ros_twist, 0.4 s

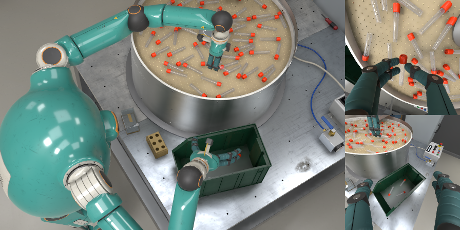R 459 -227 1106, 65 50 -57, 68 -71 15, 126, tips 0 -75 146, 12 74 147, -12 74 147. L 625 121 1039, 3 -3 -100, 75 67 0, 8, tips 0 13 145, 12 -14 146, -12 -12 147. Base. Camera 13 -798 2522, 22 45 -87, 93 -37 4

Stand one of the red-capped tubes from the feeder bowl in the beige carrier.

right_twist: {linear: {x: 0.000, y: 0.000, z: 0.000}, angular: {x: 0.00, y: 0.00, z: 0.00}}
right_gripper: {position: 0.126}
right_thumb: {thumb_x: 0.000, thumb_y: 0.000, thumb_z: 0.000}
right_index: {index_x: 0.000, index_y: 0.000, index_z: 0.000}
right_middle: {middle_x: 0.000, middle_y: 0.000, middle_z: 0.000}
left_twist: {linear: {x: -0.013, y: 0.011, z: 0.004}, angular: {x: -0.03, y: 0.01, z: 0.04}}
left_gripper: {position: 0.000}
left_thumb: {thumb_x: 0.000, thumb_y: 0.000, thumb_z: 0.000}
left_index: {index_x: 0.000, index_y: 0.000, index_z: 0.000}
left_middle: {middle_x: 0.000, middle_y: 0.000, middle_z: 0.000}
cmd_vel: {linear: {x: 0.000, y: 0.000}, angular: {z: 0.000}}
